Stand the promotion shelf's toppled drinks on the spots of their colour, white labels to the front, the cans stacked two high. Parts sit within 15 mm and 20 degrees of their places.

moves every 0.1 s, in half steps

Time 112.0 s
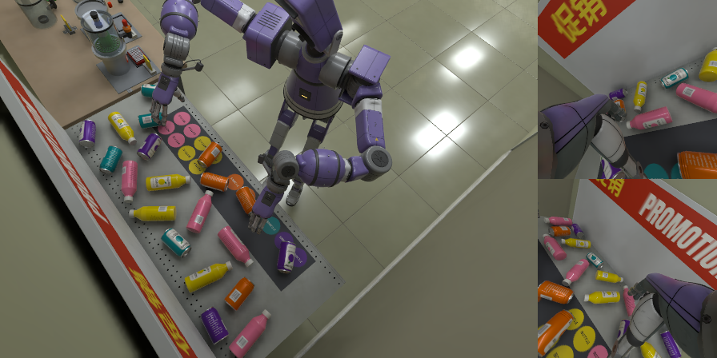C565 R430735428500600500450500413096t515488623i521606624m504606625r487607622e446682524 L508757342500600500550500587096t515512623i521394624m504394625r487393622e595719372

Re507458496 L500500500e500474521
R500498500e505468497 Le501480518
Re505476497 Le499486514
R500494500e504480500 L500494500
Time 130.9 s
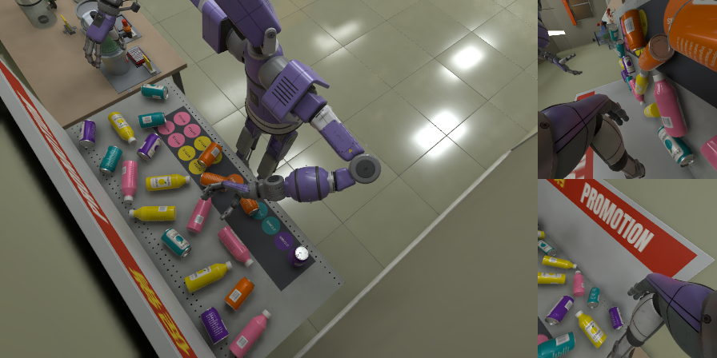C565 R376716470495599491443489419096t515488623i521606624m504606625r487607622e426690557 L468763350429534438566500425077t515499624i521408626m504407626r487407622e587720367

R506506503497502499500t500502501i500498501m500497500r500497500
R511514503492504498500t500508501i500492501m500492500r500492500
R516528496488506495500t500511501i500489501m500488500r500488500
R520538482487510493500t500507500i500494500m500489500r500490500
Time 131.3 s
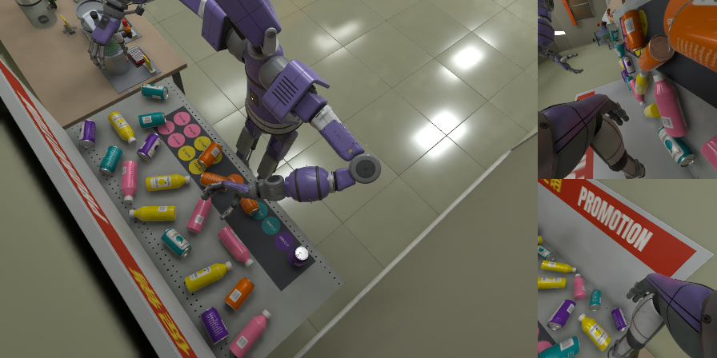C565 R378720469496599484440485422084t515497624i521596626m504596625r488597622e423706557 L468763350429534438566500425077t515499624i521408626m504407626r487407622e587720367

R518546467492512493500t500505500i500496500m500495500r500495500e489564485
R515552457496512493500t500504501r500498500e490526487
R509548451499510494500t500513501i500492501m500497500r500499500e479528471
R506548444502510495500t500502500i500499500m500499500e466550448
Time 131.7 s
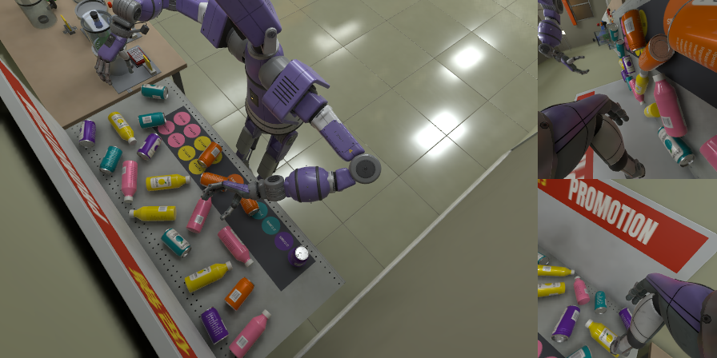C565 R381730459500598481432486428070t515506625i521590626m504592625r488593622e419717552 L469763350429533438566500425077t515499624i521408626m504407626r487407622e587720367

R502550430505512497500t500506500i500497500m500498500
R502558417510516497500t500495499i500502499m500501500
R501556412512518500500
R500556410514518501500e466542390
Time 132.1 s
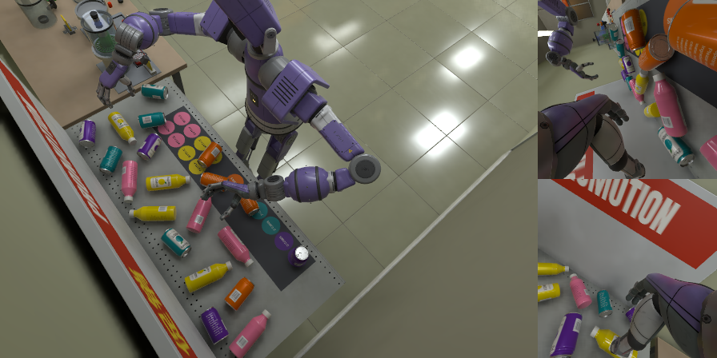C565 R381743442499599489424492436074t515503624i521592625m504592625r488593622e410731532 L468763350429534438566500425077t515499624i521408626m504407626r487407622e587720367

R500556410515520503500e473532387
R500554410516522505500
R502556409516524505500
R502554409517524506500
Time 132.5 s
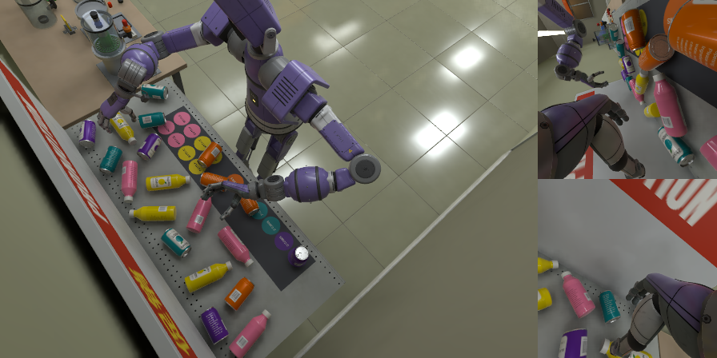C565 R381754422496600502414498449075t515502624i521592625m504592625r488593622e405737506 L468763350429534438566500425077t515499624i521408626m504407626r487407622e587719367

R502556409519526510500
R503556411520528512500
R503554416518528513500
R505552419517528511500
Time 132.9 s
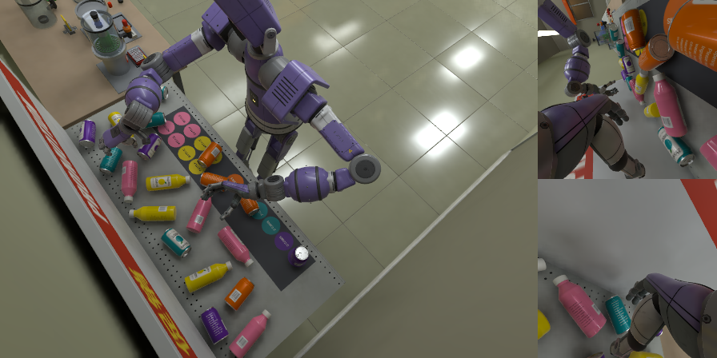C565 R381765405491598516406497466075t515502624i521592625m504592625r488593622e409739479 L468763350429534438566500425077t515499624i521408626m504407626r487407622e587719366

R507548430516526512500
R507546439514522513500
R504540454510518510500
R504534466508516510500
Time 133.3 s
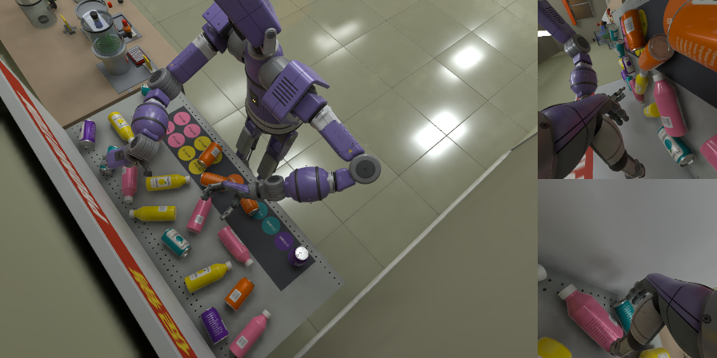C565 R382774391486595530402491484075t515502624i521592625m504592625r488593622e419737458 L468763350429534438566500425077t515499624i521408626m504407626r487407622e587719367

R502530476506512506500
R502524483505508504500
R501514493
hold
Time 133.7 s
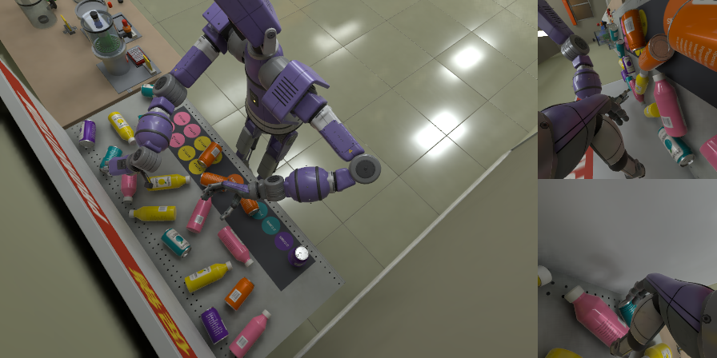C565 R382778388485593533401489488075t515502624i521592625m504592625r488593622e425736450 L468763350429534438566500425077t515499624i521408626m504407626r487407622e587720367

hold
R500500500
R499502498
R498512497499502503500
